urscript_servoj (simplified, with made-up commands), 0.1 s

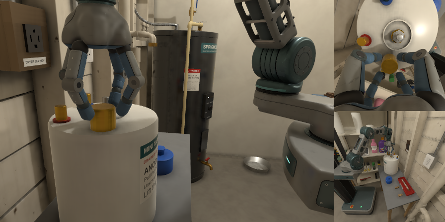R joints 25 -75 34 66 1 80 -135, 509 286 295, 0 -1 -100, -100 -8 0, 58, tips 0 -38 157, 39 0 157, 0 39 157, -38 0 158. Torso joints 583. Camera 262 591 399, 36 -89 -29, -92 -38 4
servoj([0.4330, -1.3122, 0.5970, 1.1500, 0.0252, 1.3993, -2.3626])
rq_move(163)
set_thumb([0.000, -0.038, 0.157])
set_index([0.039, 0.000, 0.157])
set_middle([0.000, 0.039, 0.157])
set_ring([-0.038, 0.000, 0.158])
set_torso([0.583])

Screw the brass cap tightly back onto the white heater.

servoj([0.4489, -1.3262, 0.6080, 1.1744, 0.0163, 1.3612, -2.3547])
